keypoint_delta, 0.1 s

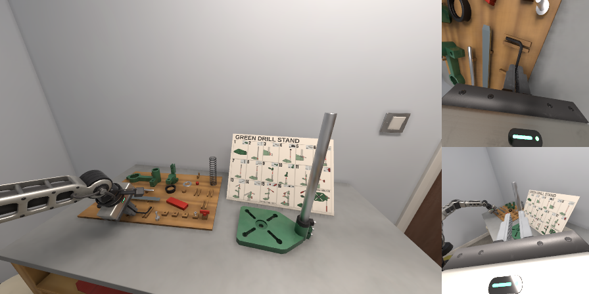R 457 81 187, -76 3 65, 65 0 76, 15. L -332 419 435, 5 89 45, -10 45 -89, 4. Base. Head -5 20. Camera 448, 0 35 94, 100 0 0

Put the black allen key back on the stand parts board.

R500499500496502495504502505 L500500499499507487502493514 B500500500
